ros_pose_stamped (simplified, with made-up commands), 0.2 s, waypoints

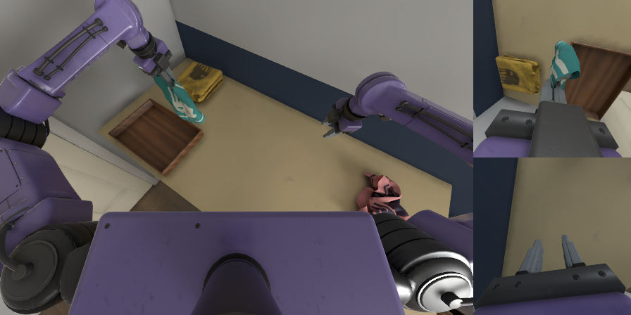R 437 -330 1002, 20 0 -98, -98 0 -20, 39. L 591 232 1081, 20 -15 -97, -80 55 -25, 6. Base. Head 0 66. Camera 110 0 1480, 41 0 -91, 0 -100 0
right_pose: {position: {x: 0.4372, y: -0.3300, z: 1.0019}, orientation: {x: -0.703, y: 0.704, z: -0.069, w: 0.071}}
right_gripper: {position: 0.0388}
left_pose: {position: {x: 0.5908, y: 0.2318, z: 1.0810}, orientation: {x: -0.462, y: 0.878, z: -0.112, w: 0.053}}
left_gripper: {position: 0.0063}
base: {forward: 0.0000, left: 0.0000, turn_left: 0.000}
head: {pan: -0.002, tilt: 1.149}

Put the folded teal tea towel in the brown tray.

right_pose: {position: {x: 0.4370, y: -0.3301, z: 1.0021}, orientation: {x: -0.703, y: 0.704, z: -0.069, w: 0.071}}
left_pose: {position: {x: 0.6062, y: 0.2782, z: 1.0790}, orientation: {x: -0.463, y: 0.877, z: -0.114, w: 0.056}}
left_gripper: {position: 0.0053}
